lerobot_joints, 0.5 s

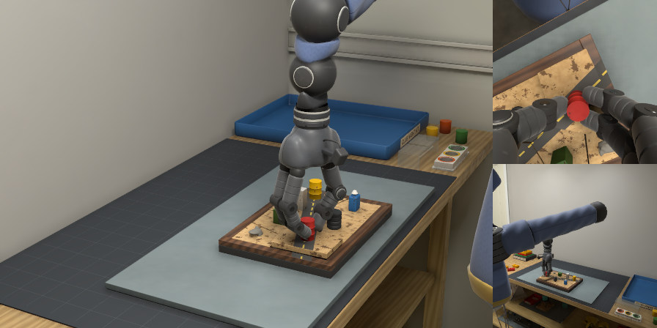R joints 105 9 -106 122 -70 5 120, 525 115 79, -1 1 -100, 13 99 1, 13, tips 0 -18 175, 15 18 177, -15 16 177. Torso joints 660. Camera -420 1004 661, 73 -58 -34, -63 -78 -1
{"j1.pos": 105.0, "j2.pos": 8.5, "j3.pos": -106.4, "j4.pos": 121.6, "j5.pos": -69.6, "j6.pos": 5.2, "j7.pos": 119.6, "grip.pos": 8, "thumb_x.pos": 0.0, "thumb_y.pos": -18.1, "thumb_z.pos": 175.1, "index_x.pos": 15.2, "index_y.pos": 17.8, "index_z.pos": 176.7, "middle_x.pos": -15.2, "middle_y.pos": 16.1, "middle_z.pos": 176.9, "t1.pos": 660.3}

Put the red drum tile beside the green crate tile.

{"j1.pos": 105.1, "j2.pos": 8.8, "j3.pos": -106.4, "j4.pos": 121.4, "j5.pos": -69.6, "j6.pos": 5.4, "j7.pos": 119.2, "grip.pos": 0, "thumb_x.pos": 0.0, "thumb_y.pos": 1.8, "thumb_z.pos": 165.9, "index_x.pos": 15.2, "index_y.pos": 0.8, "index_z.pos": 169.8, "middle_x.pos": -15.2, "middle_y.pos": -0.2, "middle_z.pos": 170.4, "t1.pos": 660.3}
